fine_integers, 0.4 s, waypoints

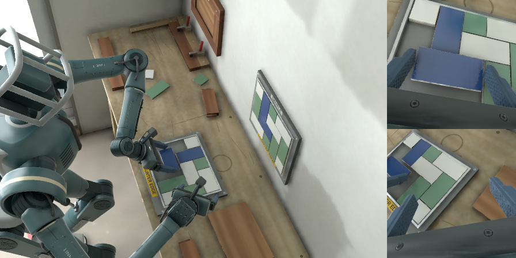R 525 -156 152, 34 67 -65, 89 -45 0, 104. L 444 55 54, 74 17 -65, 22 -98 0, 98. Base. Camera 381 -977 1562, 9 60 -79, 99 -12 2
52457,-15600,15187,-21458,-13189,-9810,10413,44442,5509,5422,-27602,-3094,-12628,9813,0,0,0

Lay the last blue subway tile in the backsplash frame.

52457,-15606,15192,-21460,-13188,-9812,10413,43977,5595,4966,-27596,-3099,-12595,8900,-3,4,1
